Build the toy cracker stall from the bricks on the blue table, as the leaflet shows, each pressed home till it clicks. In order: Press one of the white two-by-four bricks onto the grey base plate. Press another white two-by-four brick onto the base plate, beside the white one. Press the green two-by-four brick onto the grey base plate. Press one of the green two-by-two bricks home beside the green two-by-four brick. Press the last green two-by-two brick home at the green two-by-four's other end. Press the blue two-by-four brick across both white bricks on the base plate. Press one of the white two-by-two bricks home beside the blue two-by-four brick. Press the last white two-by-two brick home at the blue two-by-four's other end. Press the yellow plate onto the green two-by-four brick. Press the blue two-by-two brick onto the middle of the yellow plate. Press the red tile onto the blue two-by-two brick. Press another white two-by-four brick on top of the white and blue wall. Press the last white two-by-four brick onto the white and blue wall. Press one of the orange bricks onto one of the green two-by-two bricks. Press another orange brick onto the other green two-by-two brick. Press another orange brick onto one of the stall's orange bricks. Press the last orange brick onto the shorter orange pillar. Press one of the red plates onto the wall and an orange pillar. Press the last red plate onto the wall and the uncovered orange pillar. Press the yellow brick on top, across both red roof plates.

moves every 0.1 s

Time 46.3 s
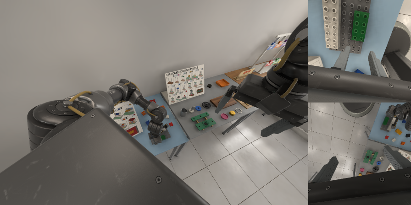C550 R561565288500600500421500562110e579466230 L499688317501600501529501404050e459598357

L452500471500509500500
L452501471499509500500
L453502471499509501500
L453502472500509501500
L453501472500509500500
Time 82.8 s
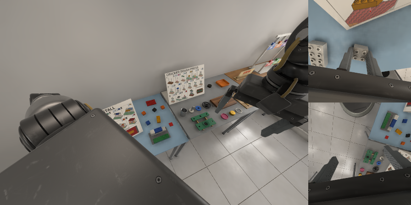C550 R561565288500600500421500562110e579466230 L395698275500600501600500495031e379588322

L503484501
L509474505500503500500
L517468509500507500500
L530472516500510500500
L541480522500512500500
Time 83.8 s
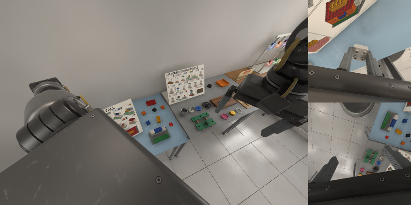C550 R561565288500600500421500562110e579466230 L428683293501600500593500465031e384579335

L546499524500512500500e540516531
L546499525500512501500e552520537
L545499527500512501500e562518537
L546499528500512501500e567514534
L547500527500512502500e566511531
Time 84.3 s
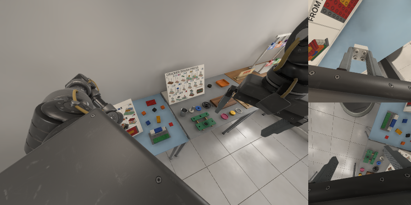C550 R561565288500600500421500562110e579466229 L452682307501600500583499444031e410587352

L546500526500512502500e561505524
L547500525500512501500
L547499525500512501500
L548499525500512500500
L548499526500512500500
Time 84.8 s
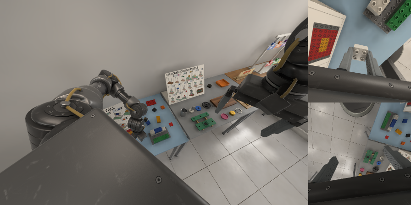C550 R561565288500600500421500562110e579466230 L477682321500600500569500427031e436587361

L548499525500513500500
L548499526500513500500
L548499526500512500500e537491505
L547499526500512500500
L546499525500512500500
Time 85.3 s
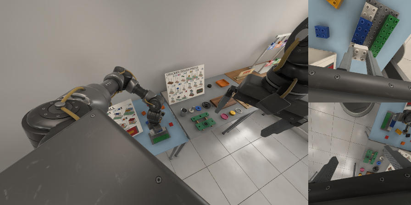C550 R561565288500600500421500562110e579466230 L502681335500600500550500414031e456584364

L542501523500511500500
L537503520500509499500
L526507514500506499500
L516509508501503499500
L506506504
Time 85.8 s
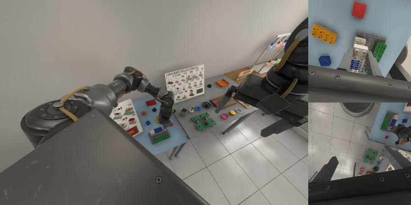C550 R561565288500600500421500562110e579466230 L518684344500600500538500407031e469584362

L501502501
L500500500500500500500
hold
hold
L500504500
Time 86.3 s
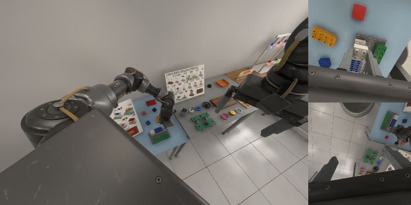C550 R561565288500600500421500562110e579466230 L519684344500600500538500407031e469584362

L499509500
L498511499
L499510499
L499509499
L500507500
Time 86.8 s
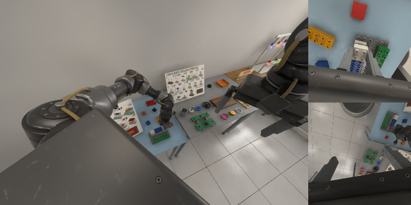C550 R561565288500600500421500562110e579466230 L518689344500600500538500407031e470587361

L500505500
L500504500
L499505500
L500507500
L500508500
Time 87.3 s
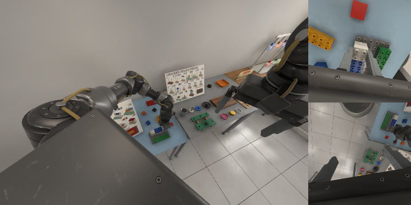C550 R561565289500600500421500562110e579466230 L518692345500600500537500407031e470588360

L500507500
L499504500
L499500500
hold
hold
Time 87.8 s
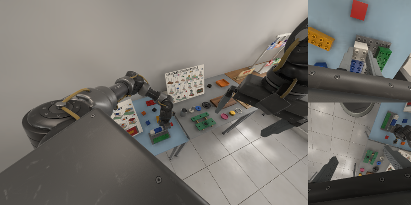C550 R561566288500600500421500562110e579466230 L518692344500600500537500407031e469588360

hold
L500500499500500500514
hold
hold
hold
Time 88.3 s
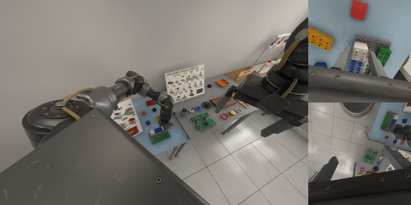C550 R561565288500600500421500562110e579466230 L518692344500600500538500407045e470588360

L500498500
L499491500
L497484502500499500500
L489479510500496500500
L479479520500492500507
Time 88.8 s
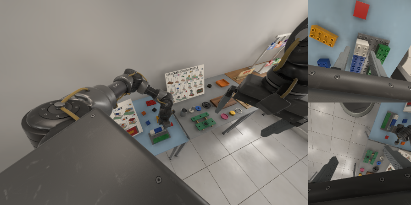C550 R561565289500600500421500562110e579466230 L516686346500600501540500408045e466585362

L468482529500489500500
L462485534500487500500e459480510
L460485534499487500500
L461483534500487500500
L461482534500487500500
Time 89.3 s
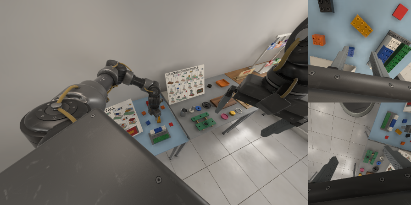C550 R561565288500600500421500562110e580466229 L497677362500600500559500419052e446575366

L461482535500486500500
L461483534500486500500
L460484534500486500500
L460483533500487500500
L459482533500487501500
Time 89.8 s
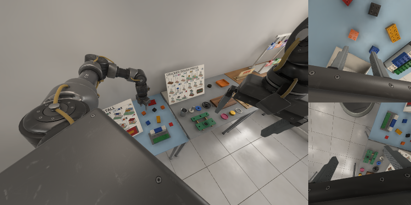C550 R561565288500600500421500562110e579466230 L476668381501600500578500437052e426567365

L456484527500487501500
L453487521500486500500
L449491512500486500500
L447494502500487500500
L447494492500488500500
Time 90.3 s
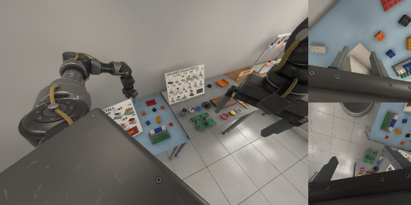C550 R561565288500600500421500562110e579466229 L450662389500600500591500458052e408562358

L449492485500488500500
L450491481500487500500
L452490479500488500500
L456489481500489501500
L463489484500491500500
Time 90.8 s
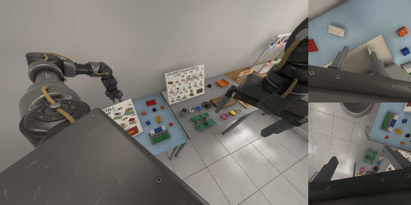C550 R561565289500600500421500562110e579466230 L427657381500600500597500477052e387556344

L473493488499493500500
L483498491499495500500
L492500496
hold
hold
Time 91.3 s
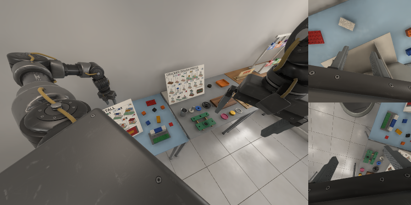C550 R561565288500600500421500562110e579466230 L417655376500600500599500486052e381553338

L500500500
L499500500
L493503497500501500500
L485506494500503500500
L473510490500505500500
L464514486500506500500
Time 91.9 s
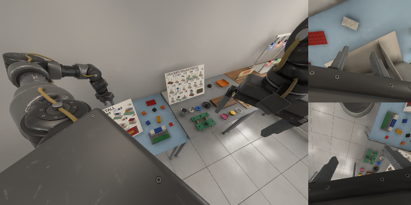C550 R561565288500600500421500562110e579466229 L410658374500600500598500482052e379553336

Re500500500 L457517483500508500500e485496481
L453519482501509500500
L452519482501509500500
L451519481500509500500
L452519482500509500500
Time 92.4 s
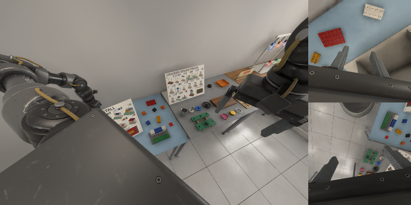C550 R561565288500600500421500562110e579466230 L386668365500600500594500467052e373550327

L452519482500509500500
L452519482500509500500
L452519482501509500500
L452519482501508500500
L452519482501508501500e511514516
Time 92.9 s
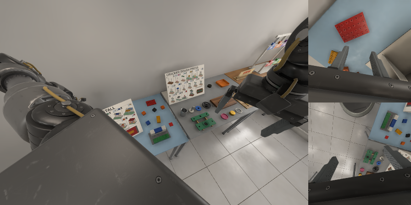C550 R561565288500600500421500562110e579466230 L361678355500600500588500452052e374552328

L453519483501509501500e515523518
L454518483500509500500e515535514
L458517485500508500500e511542505
L462515484500507500500
L471513486501505500500
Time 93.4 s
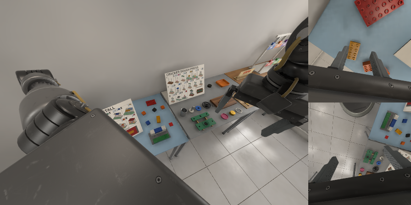C550 R561565288500600500421500562110e579466229 L337687347499600499580500439052e380570333

L482509489501503499500
L490504496501502500500
hold
hold
L500499500
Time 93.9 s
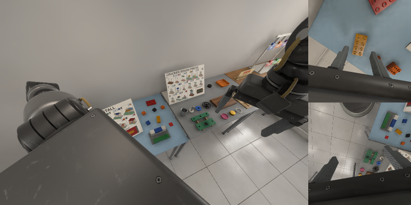C550 R561565288500600500421500562110e579466230 L333689344500600500577500437052e379578329

hold
L500501500
L500507500e499506495
L500515501e499516489
L500520500
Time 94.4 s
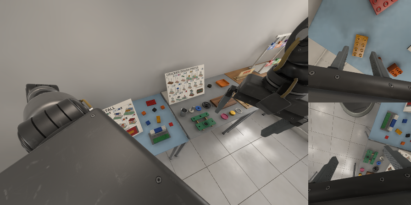C550 R561565288500600500421500562110e579466230 L332692345500600500577500437052e379581327

L500522500
L500517500
L500509499
L500503500
hold
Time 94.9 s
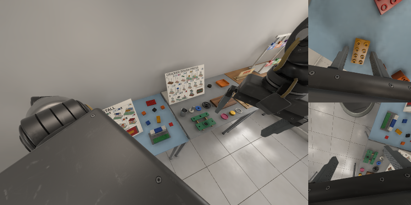C550 R561565288500600500421500562110e580466230 L333699344500600500577500437052e379591320

L500500500
L500499500500500500465
hold
hold
L500500500
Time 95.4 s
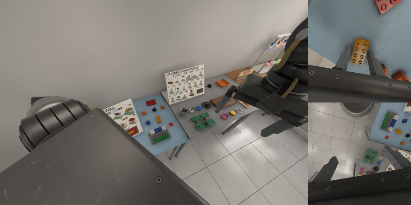C550 R561565288500600500421500562110e579466230 L333700344500600500577500437033e379591320

hold
hold
hold
hold
L501491501
L503482503
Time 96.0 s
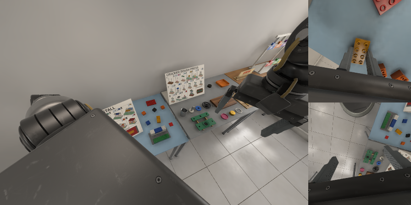C550 R561565288500600500421500562110e580466230 L333697345500600500577500437031e379589322

L511475508
L522475512500501500500e501447530
L535483517500502500500e501449522
L548494522499503499500e502464514
L553500525499503500500
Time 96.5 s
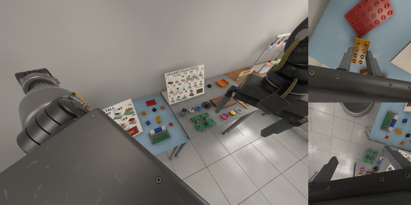C550 R561565289500600500421500562110e579466230 L349690354500600501576501435031e380567334

L552501526499503500500
L553501526499503500500
L552499525499503500500
L553495522500503500500
L552491519500504500500
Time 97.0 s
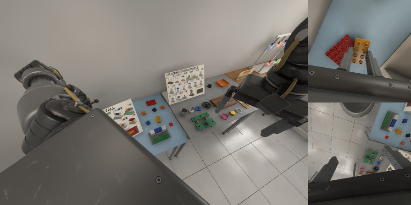C550 R561565288500600500421500562110e579466230 L374689365500600500572500431031e382562338

L553489518500504500500
L554490518500504500500
L554492518500504500500
L554494518499504500500
L554493518499503500500
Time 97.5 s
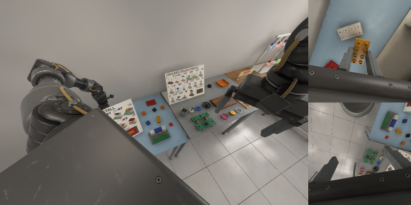C550 R561565288500600500421500562110e579466230 L405684376500600500566500425031e387564343

L554492518500503500500
L555491518500504500500
L554492517500504500500e527508519
L553492517500504500500e530507520
L553492518500504500500
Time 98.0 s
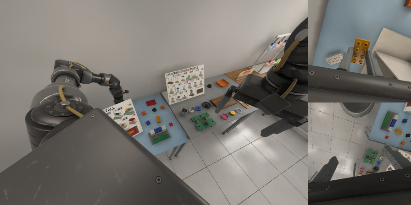C550 R561565288500600500421500562110e579466230 L433679386500600500561500421031e400568352

L554492516500504500500
L555492514500504500500
L555493507500504500500
L555494499500504500500
L552497485500504500500
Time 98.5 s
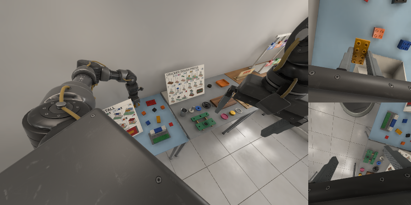C550 R561565288500600500421500562110e579466230 L459676390500600500556500417031e418572361

L548500472500504500500
L541502462500504500500
L536504456500504500500e518508503
L533506453500504500500e520509503
L532506453500504500500
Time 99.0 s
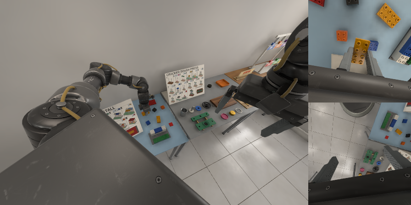C550 R561565288500600500421500562110e579466230 L483678368500600501549501413031e430577363

L531506453499504500500
L532506453499504500500e532512501
L532505454500503500500e537511501
L533505453500503500500
L532507453500504500500
